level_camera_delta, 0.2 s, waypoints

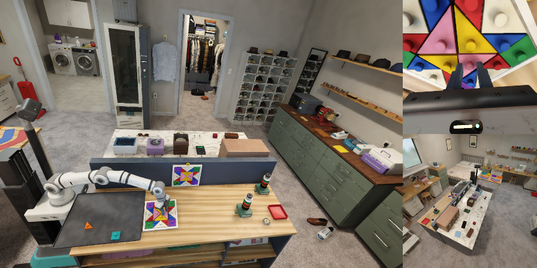R -112 1219 836, 23 96 -13, 49 0 87, 26. Base. Camera 1255, 7 53 85, 99 -13 0

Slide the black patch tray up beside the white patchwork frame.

R499498500 B500500500
